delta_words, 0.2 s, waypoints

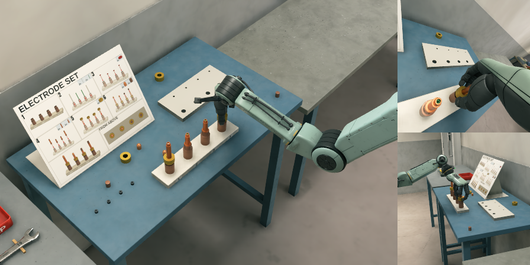R 80 1313 1285, 0 100 0, 3 0 100, 32, tips 19 29 149, 31 79 150, 8 80 150, -13 51 67. Base. Camera 1402, 0 74 68, 100 0 0

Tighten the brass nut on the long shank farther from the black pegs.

R right 2 ccw 18 open 6t499497499i500505500m500504499r500499501 B500500501
